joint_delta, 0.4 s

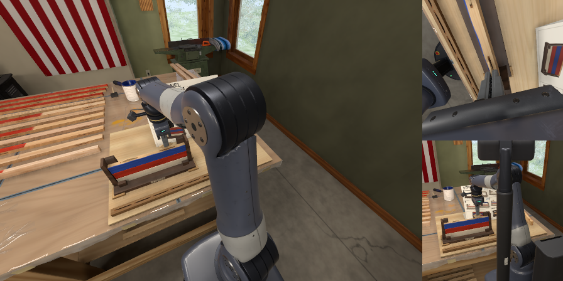R joints -14 25 76 0 79 -76, 497 113 178, 0 0 -100, 100 1 0, 3. Torso joints 499. Base. Camera 16 122 628, 66 -28 -70, -39 -92 0

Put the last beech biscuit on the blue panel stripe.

R500504509500486500497 B500500500
